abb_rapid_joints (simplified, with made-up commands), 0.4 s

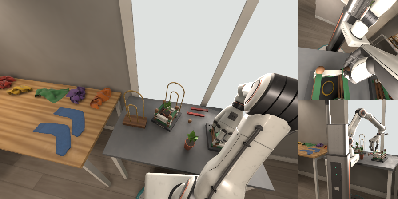R joints 36 26 100 -34 112 148, 381 -254 144, -2 0 -100, -75 67 1, 15, tips 22 50 176, 34 83 178, 9 89 177, -14 59 81, -31 59 73. Torso joints 502. Base. Camera 23 159 792, 71 3 -70, 4 -100 0
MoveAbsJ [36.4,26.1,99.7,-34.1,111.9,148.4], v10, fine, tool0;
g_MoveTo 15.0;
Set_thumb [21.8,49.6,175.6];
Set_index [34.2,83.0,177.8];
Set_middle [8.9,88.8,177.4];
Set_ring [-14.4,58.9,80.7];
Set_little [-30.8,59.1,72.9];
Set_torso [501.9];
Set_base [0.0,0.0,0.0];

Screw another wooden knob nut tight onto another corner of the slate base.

MoveAbsJ [41.5,25.7,100.3,-24.6,109.8,159.3], v100, fine, tool0;
g_MoveTo 0.1;
Set_thumb [24.0,67.0,169.8];
Set_index [31.8,72.5,174.1];
Set_middle [8.6,79.0,173.5];
Set_ring [-14.6,60.0,80.0];
Set_little [-30.2,59.1,72.5];
Set_base [0.1,0.0,0.0];
